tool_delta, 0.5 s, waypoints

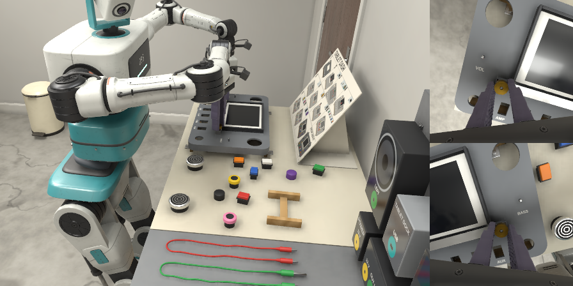R 23 638 1167, 0 100 0, -50 0 -86, 24. L 49 638 1413, 0 100 0, 34 0 -94, 25. Base. Camera 720, 1 52 85, 100 -2 0

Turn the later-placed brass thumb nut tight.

R500500500500500596476 L500500500500500597475 B500500500
